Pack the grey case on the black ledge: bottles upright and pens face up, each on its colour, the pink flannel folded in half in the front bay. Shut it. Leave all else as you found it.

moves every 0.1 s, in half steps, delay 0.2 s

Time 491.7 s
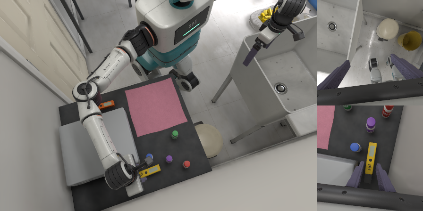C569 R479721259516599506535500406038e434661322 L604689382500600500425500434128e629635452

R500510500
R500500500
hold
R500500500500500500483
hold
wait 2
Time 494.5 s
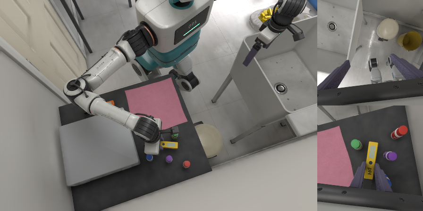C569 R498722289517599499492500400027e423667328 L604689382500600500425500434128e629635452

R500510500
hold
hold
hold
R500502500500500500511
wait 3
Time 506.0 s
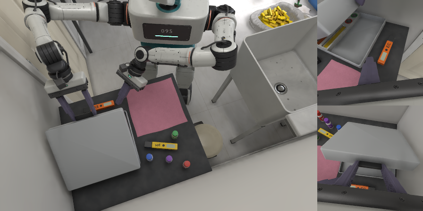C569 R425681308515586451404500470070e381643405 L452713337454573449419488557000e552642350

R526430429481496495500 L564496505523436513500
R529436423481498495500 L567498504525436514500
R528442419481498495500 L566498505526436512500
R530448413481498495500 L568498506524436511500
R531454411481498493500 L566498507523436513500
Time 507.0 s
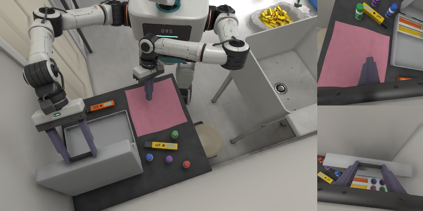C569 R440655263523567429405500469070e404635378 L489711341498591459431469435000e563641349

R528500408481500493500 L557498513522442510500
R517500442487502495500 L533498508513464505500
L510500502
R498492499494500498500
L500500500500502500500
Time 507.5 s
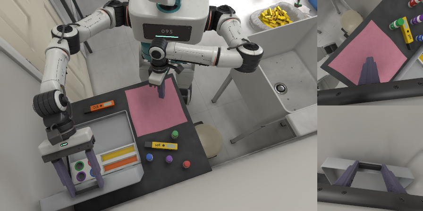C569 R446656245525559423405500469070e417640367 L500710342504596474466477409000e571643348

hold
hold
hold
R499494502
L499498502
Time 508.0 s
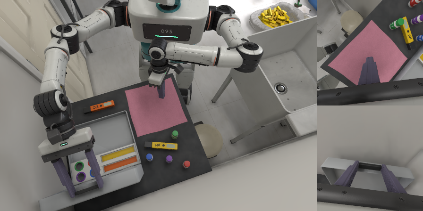C569 R446655245525558422405500470070e416640367 L500710342504596474465477409000e571643348

L499498504
hold
L501500503
hold
hold
R501496503500500500522 L500500500500500500540
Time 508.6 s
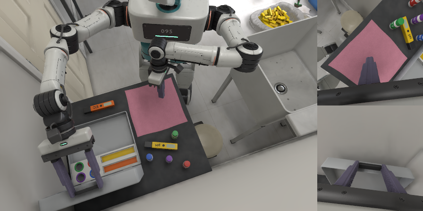C569 R446655245525557422405500470070e416641368 L500710343504596474465477409000e571643348

L500500500500500500540
L501500503500500500540
L501498503500500500540
L500500500500500500540
L499500497500500500523
L500500500
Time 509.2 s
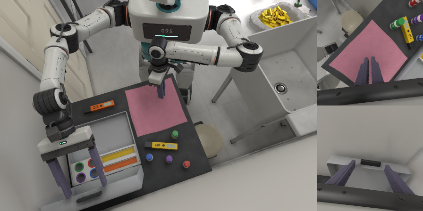C569 R446654245525557422405500470092e416640368 L500710343504596474465477409030e571643348

Le503492503
R496490522 L504500501502494501500
R488474562 L512502502504488501500
R488480589508512496500 L516504504507484505500
R501516594523532489500 L518504504507482505500
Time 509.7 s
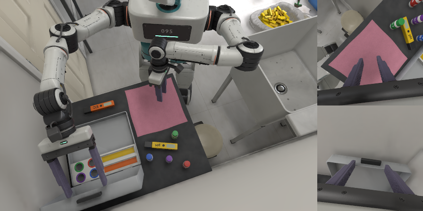C569 R445653249525557422405500470092e409638373 L501710343505597475468478408042e572642349

R514550588532546484500 L518504503507480503500
R519570586534552483500e506458530 L518504504507480503500
R519576588534550483500e516462521 L516502504507482503500
R523576587534550483500 L518504504507482505500
R525576588534550483500 L518504503507482505500
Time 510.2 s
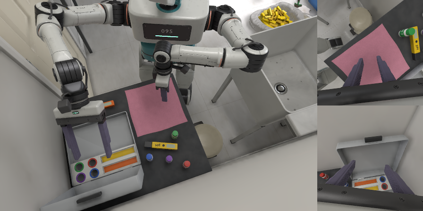C569 R447663274506572431401515507092e406627384 L505712344505598482486483402042e577644348

R529574590534550483500 L516504502506482502500
R529572590534550483500 L516504504506482502500
R529574590534548483500 L517504506507482503500
R529574590534548483500e518494492 L518504504507482503500
R530572590534550483500 L516502502507482505500
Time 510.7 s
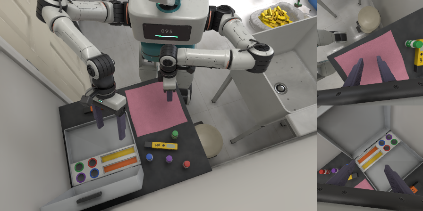C569 R455683298493590457420520556092e411624384 L510713345504599489503489401042e583646349

R532570591534550483500 L516502504507482505500
R532572591534548483500 L516502504507482503500
R530574581529544485500 L516504504507482503500
R525578565524536488500 L516504504507482503500
R516562542516522491500 L512502502506486502500
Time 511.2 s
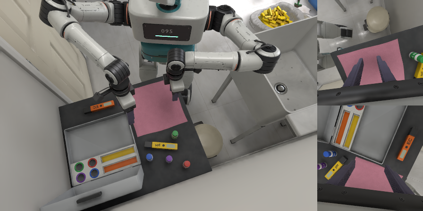C569 R463703323496599490457507590092e412625381 L515713346502600497521497402042e589648350

R506528517508510496500
R501504503 L502500501500498500500
R500500500
R500500500 L500500500
R500514500500498500460 L498516499
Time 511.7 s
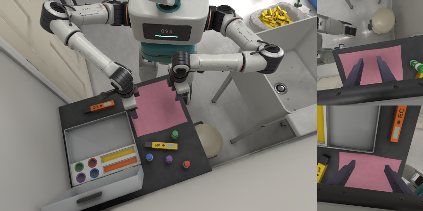C569 R466714331500600500471500596092e412628379 L517714347500600500529500404042e592648350

R499540497500500500460 L499542497
R500560496500500500460 L500558496
R500562496 L500562496500502500500
R498552499500500500460 L499552497
R498538499498502499480e492524488 L498538499
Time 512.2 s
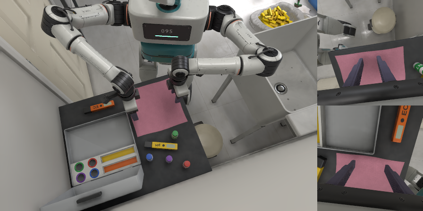C569 R466723330500600500471500596073e412632375 L517723346500600500529500404042e591654348

R500522500e488522491 L500522500
hold
hold
hold
hold
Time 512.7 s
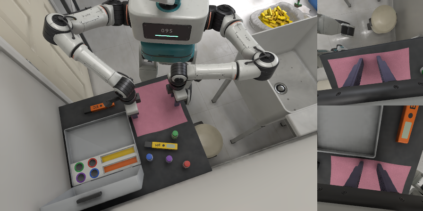C569 R466730330500600499471500596042e411635373 L516730346500600500529500404042e591656347

hold
R500506500501500498490 L500508500500500500490
R500506500501500498490 L500508500500500500490
R500506500500500500490 L500506500500500500490
hold
R501506498500500500490 L501508498500500500490
R501506498501500498490 L501508498500500500490
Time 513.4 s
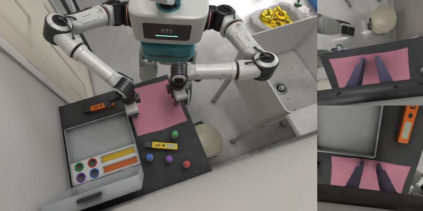C569 R466730330499600500471500596033e411635373 L516730346500600500529500404033e591656347

R501506498501500498490 L501506498500500500490
R501506498500500500490 L501506498500500500490
R501506498500500500490 L501508498500500500490
R499506497500500500493 L501508498500500500490
R498506499500500500494 L501508498500500500490
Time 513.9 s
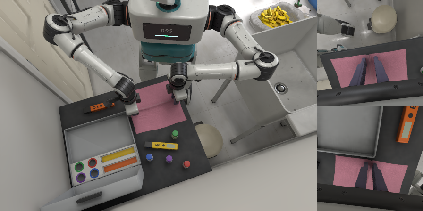C569 R466730330500600500471500596011e411636373 L516730346500600500528500404024e591656347

L503508499500500500493
L503508499500500500493
L503508499500500500493
hold
hold
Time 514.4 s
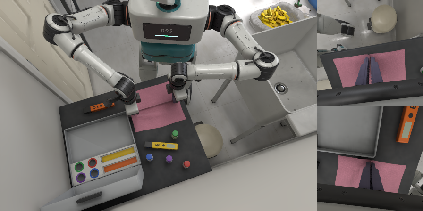C569 R466730330500600499471501596003e411635373 L516730346500600500528500404006e591656347

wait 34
R499500497 L501500498
R501488498 L501488498
R501474498 L501474498500500500495
R500468500 L500468500
R500468500 L498468499
R502470501 L498470499e498478506
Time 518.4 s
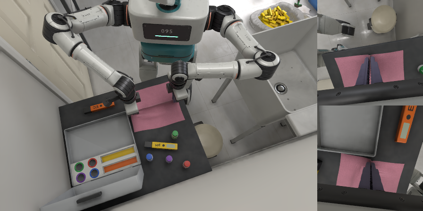C569 R466726330500600500471500596003e411635374 L516726345500600500528500404005e591655348

R502476501 L500476500
L500490500
hold
hold
hold
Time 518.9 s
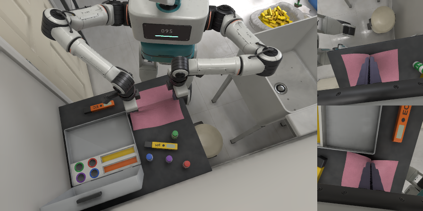C569 R466720330500600500471500596003e410632376 L516720345500600500528500404002e591651349

hold
hold
L500502500
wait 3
R500458500 L500458500
R500416500 L498416499
R499400502 L498402499
R497404497 L497406497
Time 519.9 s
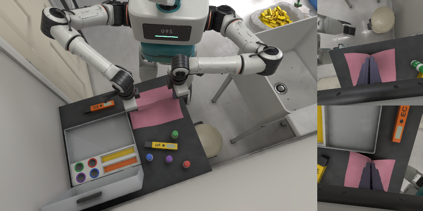C569 R467711330500600500471500596003e410629378 L516711345500600500529500404002e591647350

R485410482499500502500 L485412484497500501500
R470422465495500502500 L469422467494500504500
R452446446489502507500 L451446448488502508500
R438472432484502509500e502494505 L438468432482502513500e464484499
R432488424483502511500 L432486426481502516500
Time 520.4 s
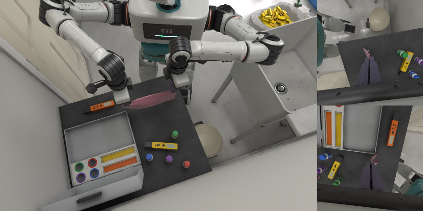C569 R462689325499600496471503596003e411625382 L511690340497600497528498404002e587639352

R430494423483502511500 L430494425481502516500
R430496423483502511500 L429496422479502516500
R430496423483502511500 L429496422479502516500
R432496424481500510500 L430496423482502515500
R433496422482500508500 L430496423482502515500
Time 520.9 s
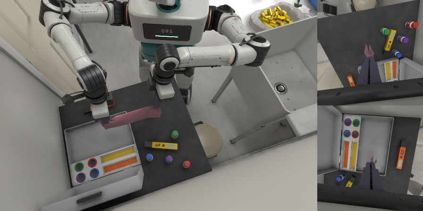C569 R443686304489598482473514595003e412626381 L492687320484597481527486405002e575638351

R430494423484502509500 L429496422479502516500
R430494423483502511500 L429496422479502516500
R433494422481502510500 L430494423479504516500
R434496424481502510500 L432498426479504516500
R443512434484500509500 L442512433482502515500
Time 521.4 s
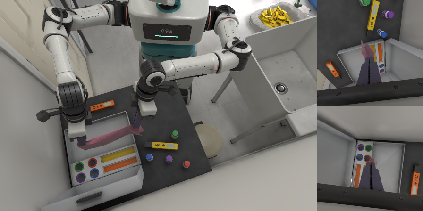C569 R422685281479592466472528592003e413632375 L471685297469588464528473408002e559643349

R456528445488500508500 L454528445485500512500
R473542462 L473542464
R490544481 L490548481
R498528495497500501500 L498530493
L501510498
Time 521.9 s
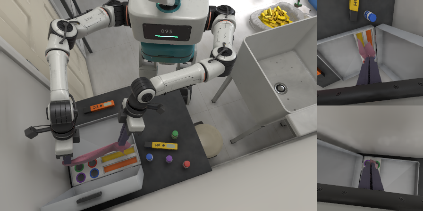C569 R412692268474588459470533590003e414638370 L460691285462582456530466411002e552649348

R502500501
hold
hold
hold
hold
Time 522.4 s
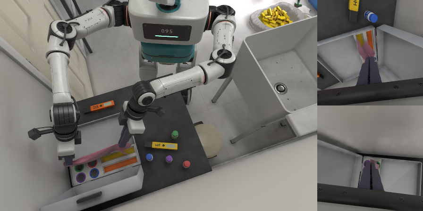C569 R412694268474587458470534589003e414639370 L460694284462582456530466411002e552651347

hold
hold
hold
hold
hold
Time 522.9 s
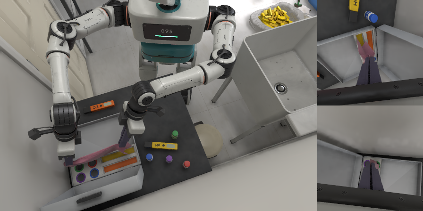C569 R412694268474587458470534589003e414639370 L460694284462582456530466411002e552651347

hold
hold
hold
R494518517498500499500 L496518518498502499500
R487536534496500499500 L489534534
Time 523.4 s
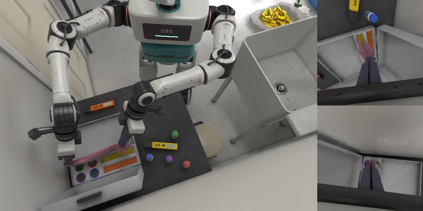C569 R412694268474587458470534589003e414639370 L460694284462582456530466411002e552651347

R485542541e442510536 L485540539496500500500
R487540540496500499500e441522532 L487542540496500499500
R487542540e448522532 L488542538
R485542539496500499500e457514531 L487540540498500499500
R486540537e460516532 L487542540496500499500
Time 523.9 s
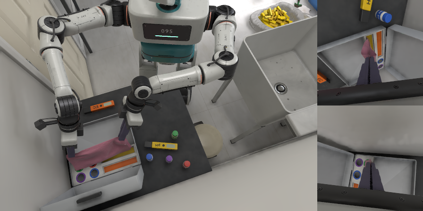C569 R409703277475586455471537588003e402641377 L457704294462580454529463412002e555652346

R487540540499500497500e458528531 L487542540496500499500
R487542540499500497500e458530531 L485540539496500499500e489500502
R485542539496502499500 L485540539
R487540540 L487540540496500499500
R487540540498500499500 L487540540
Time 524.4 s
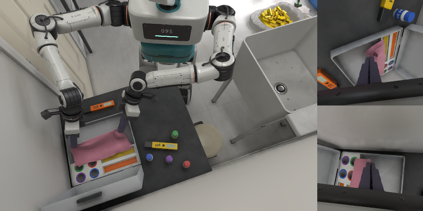C569 R405716289476585452472541587003e388648388 L453716306463579451529460413002e552653346

R485534539e468534535 L487532540498500499500
R485526539498500499500 L488526538
R486518537 L488518538
R490512533 L489510534
R495506519 L493504519
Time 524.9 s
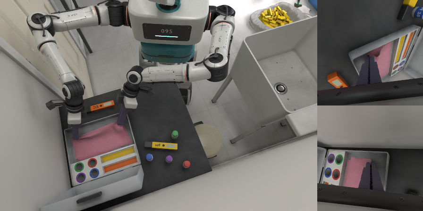C569 R401724300476584451472543586003e380655398 L450724317464579450528458414002e548656347

R498502506 L498502506
hold
hold
L500500500498500499500
R500500500500500500517 L500500500498500499518
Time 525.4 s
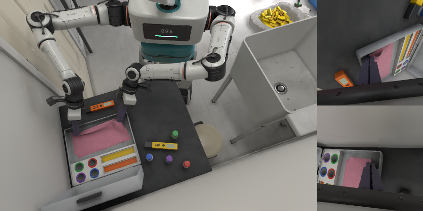C569 R400725303476584451472542586003e379656400 L449725319464579450528458414002e547656347

hold
hold
hold
hold
hold
